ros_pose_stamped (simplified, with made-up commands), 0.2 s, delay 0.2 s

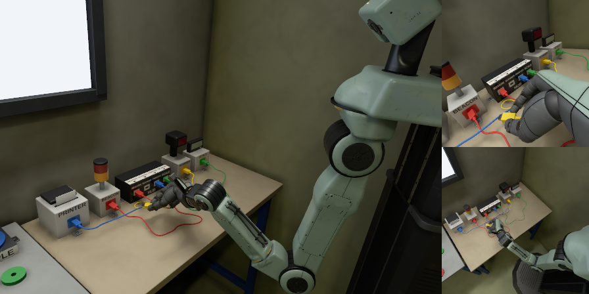R 603 -90 70, 74 10 -66, 12 -99 0, 4, tips 21 38 148, 22 70 150, 8 54 76, -13 51 68. Base. Camera 283 722 666, 14 -91 -40, -98 -19 10
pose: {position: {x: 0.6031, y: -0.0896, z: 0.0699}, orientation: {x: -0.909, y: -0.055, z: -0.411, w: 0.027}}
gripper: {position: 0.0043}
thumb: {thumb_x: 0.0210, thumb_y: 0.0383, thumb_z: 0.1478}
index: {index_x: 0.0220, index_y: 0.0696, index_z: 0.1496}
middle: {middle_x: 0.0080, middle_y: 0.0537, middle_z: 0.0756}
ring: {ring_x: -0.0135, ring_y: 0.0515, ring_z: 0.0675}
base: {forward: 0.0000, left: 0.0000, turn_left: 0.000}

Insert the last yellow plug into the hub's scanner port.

pose: {position: {x: 0.6045, y: -0.1447, z: 0.0711}, orientation: {x: -0.909, y: 0.072, z: -0.409, w: -0.029}}
gripper: {position: 0.0000}
thumb: {thumb_x: 0.0226, thumb_y: 0.0539, thumb_z: 0.1432}
index: {index_x: 0.0245, index_y: 0.0538, index_z: 0.1436}
middle: {middle_x: 0.0079, middle_y: 0.0537, middle_z: 0.0759}
ring: {ring_x: -0.0135, ring_y: 0.0515, ring_z: 0.0674}
